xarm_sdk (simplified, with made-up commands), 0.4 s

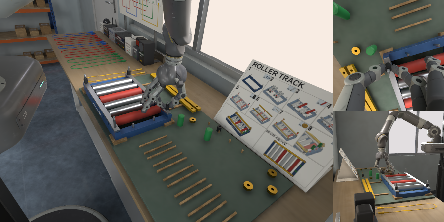R 538 253 918, -4 0 -100, -100 1 4, 11, tips 0 -19 175, 30 100 175, 0 15 178, -30 95 176. Base. Camera 341 -391 1363, 24 78 -58, 97 -24 8
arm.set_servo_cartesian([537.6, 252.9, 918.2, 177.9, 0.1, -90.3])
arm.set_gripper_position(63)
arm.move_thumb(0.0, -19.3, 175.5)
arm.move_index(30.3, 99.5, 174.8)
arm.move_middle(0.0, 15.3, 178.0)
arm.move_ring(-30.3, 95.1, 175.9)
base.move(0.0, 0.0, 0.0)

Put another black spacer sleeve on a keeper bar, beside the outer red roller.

arm.set_servo_cartesian([537.7, 253.1, 910.5, 177.9, 0.1, -90.3])
arm.set_gripper_position(0)
arm.move_thumb(0.0, -8.6, 171.5)
arm.move_index(30.3, 99.3, 175.0)
arm.move_middle(0.0, -1.0, 171.6)
arm.move_ring(-30.3, 94.7, 176.1)
base.move(0.2, 0.0, 0.0)
